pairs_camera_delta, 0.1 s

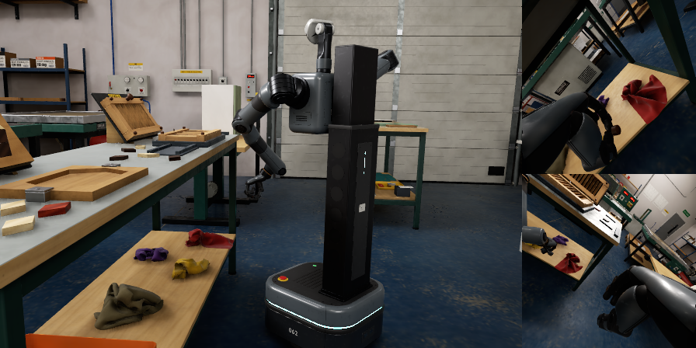R 346 -289 2479, -2 98 18, -97 -6 25, 26, tips 17 26 124, 25 68 125, 6 68 125, -13 40 67. L -46 127 2263, -9 99 5, 98 10 -17, 0, tips 17 -34 107, 24 -51 108, 6 -44 69, -13 -42 60. Base. Camera 1051, 2 -99 -17

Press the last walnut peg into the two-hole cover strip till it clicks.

R: position x=+0 y=-19 z=-3 thumb thumb_x=+0 thumb_y=+0 thumb_z=+0 index index_x=+0 index_y=+0 index_z=+1 middle middle_x=+0 middle_y=+0 middle_z=+0 ring ring_x=+0 ring_y=+0 ring_z=+0 | L: position x=+0 y=-20 z=-3 thumb thumb_x=+0 thumb_y=-2 thumb_z=-1 index index_x=+0 index_y=+1 index_z=-1 middle middle_x=+0 middle_y=+0 middle_z=+0 ring ring_x=+0 ring_y=+0 ring_z=+0 | base forward=+0 left=+0 turn_left=+0.0
